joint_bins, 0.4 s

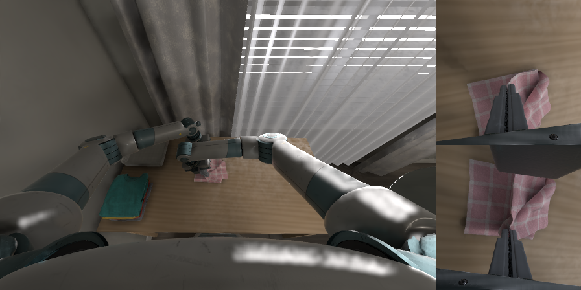R joints 56 -1 -97 85 54 -97 91, 464 65 833, 4 -26 -96, -1 -96 26, 2. L joints 55 27 -83 85 -111 67 57, 584 68 834, -3 -26 -97, 1 -97 26, 2. Torso joints 876. Base. Head 0 54. Camera 129 1 1591, 58 0 -82, 0 -100 0

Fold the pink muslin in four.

124 106 120 91 127 130 122 8 119 138 133 121 137 113 105 6 129 128 128 128 128 128
